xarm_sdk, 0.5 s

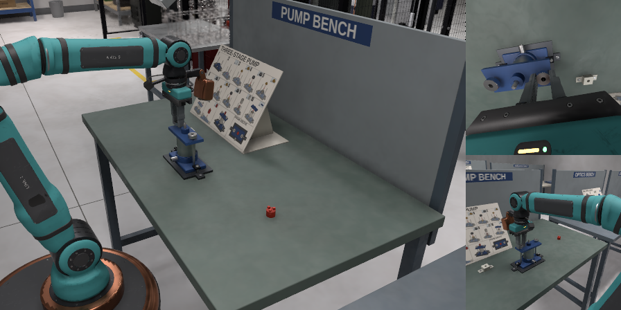R 443 -8 131, 0 0 -100, 2 100 0, 24. Camera -152 -1163 694, 51 72 -47, 82 -57 0
arm.set_servo_cartesian([443.4, -8.1, 131.2, 179.8, 0.1, 179.1])
arm.set_gripper_position(187)

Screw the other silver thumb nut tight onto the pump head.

arm.set_servo_cartesian([444.3, -8.0, 131.3, 179.9, 0.0, 109.0])
arm.set_gripper_position(0)
